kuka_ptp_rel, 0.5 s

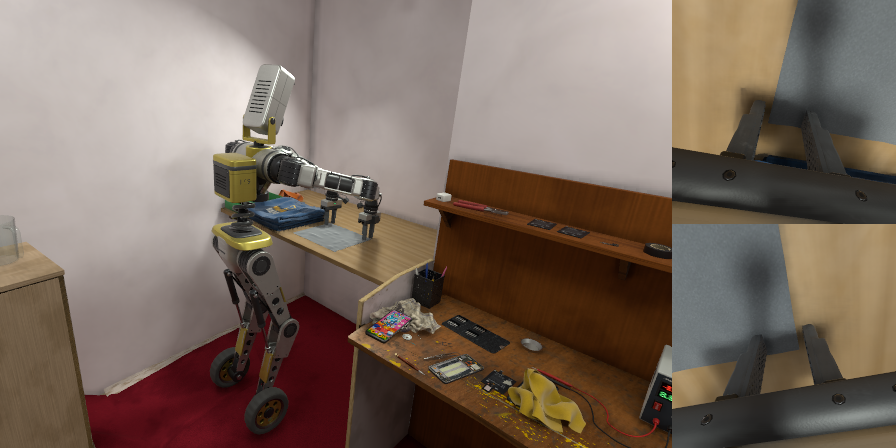R joints 77 29 -97 70 84 -75 -54, 522 -184 838, -3 -1 -100, 99 10 -3, 37. L joints 85 15 -113 68 96 -67 -32, 505 80 838, -4 0 -100, -99 -10 4, 37. Torso joints 443. Base. Camera -773 -1416 1492, 63 71 -32, 76 -65 6

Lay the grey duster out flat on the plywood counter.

R: PTP_REL {A1 -0.14, A2 -0.07, A3 -0.42, A4 -0.16, A5 0.07, A6 0.50, A7 -0.04}
R: GRIP(32.1)
L: PTP_REL {A1 0.05, A2 -0.14, A3 -0.64, A4 0.22, A5 0.05, A6 0.63, A7 0.38}
L: GRIP(31.4)
